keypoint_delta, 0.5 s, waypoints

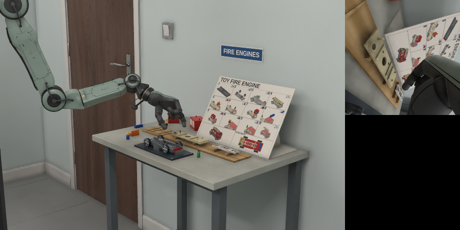R 5 552 2061, 31 64 -71, 92 -1 40, 45, tips 19 12 149, 19 101 150, 8 52 90, -13 48 80. Base. Camera 648, 0 24 97, 100 0 0

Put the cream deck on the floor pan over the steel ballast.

R549526535551502513537502551t500497500i500502500m500500500r500501499
